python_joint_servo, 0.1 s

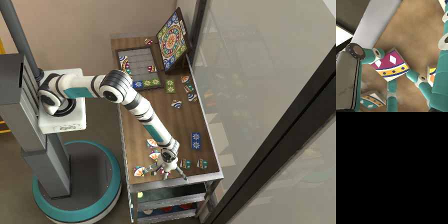R joints 31 52 96 1 32 -103, 535 -283 26, 0 0 -100, 32 95 1, 54, tips 0 -34 146, 107 -35 134, 21 29 146, -21 29 146, -107 -35 134. Torso joints 745. Base. Camera 300 -886 1539, 17 52 -83, 98 -18 9
arm.servo_j([0.541, 0.905, 1.671, 0.011, 0.564, -1.798])
arm.gripper.move(0.054)
arm.move_thumb(0.000, -0.034, 0.146)
arm.move_index(0.107, -0.035, 0.134)
arm.move_middle(0.021, 0.029, 0.146)
arm.move_ring(-0.021, 0.029, 0.146)
arm.move_little(-0.107, -0.035, 0.134)
torso.move(0.745)
base.move(0.000, 0.000, 0.000)

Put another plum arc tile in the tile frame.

arm.servo_j([0.538, 0.860, 1.694, 0.010, 0.586, -1.786])
arm.gripper.move(0.039)
arm.move_thumb(0.000, -0.030, 0.146)
arm.move_index(0.101, -0.033, 0.138)
arm.move_middle(0.020, 0.026, 0.146)
arm.move_ring(-0.020, 0.026, 0.146)
arm.move_little(-0.107, -0.035, 0.135)
